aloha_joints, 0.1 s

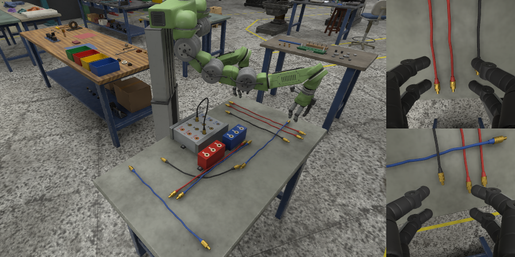R joints 5 49 19 39 64 -143 8, 667 -223 182, -3 13 -99, 70 71 7, 55, tips 18 -35 147, 18 35 146, -18 35 147, -18 -35 147. L joints -24 -44 87 74 58 -145 133, 383 57 142, 7 -4 -100, -63 -78 -2, 54, tips 18 35 147, 18 -35 146, -18 -36 146, -18 35 146. Torso joints 782. Base. Camera 285 -1291 852, -13 79 -60, 99 16 -1
[-0.421, -0.774, 1.520, 1.284, 1.020, -2.534, 2.325, 0.43, 0.018, 0.035, 0.147, 0.018, -0.035, 0.146, -0.018, -0.036, 0.146, -0.018, 0.035, 0.146, 0.092, 0.861, 0.340, 0.683, 1.117, -2.500, 0.144, 0.43, 0.018, -0.035, 0.147, 0.018, 0.035, 0.146, -0.018, 0.035, 0.147, -0.018, -0.035, 0.147, 0.782, 0.000, 0.000, 0.000]

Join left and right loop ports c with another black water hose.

[-0.420, -0.769, 1.518, 1.281, 1.020, -2.534, 2.323, 0.43, 0.018, 0.036, 0.147, 0.018, -0.035, 0.146, -0.018, -0.036, 0.147, -0.018, 0.035, 0.146, 0.092, 0.868, 0.332, 0.681, 1.113, -2.496, 0.141, 0.43, 0.019, -0.036, 0.147, 0.018, 0.036, 0.146, -0.018, 0.035, 0.147, -0.018, -0.035, 0.147, 0.782, 0.000, 0.000, 0.000]
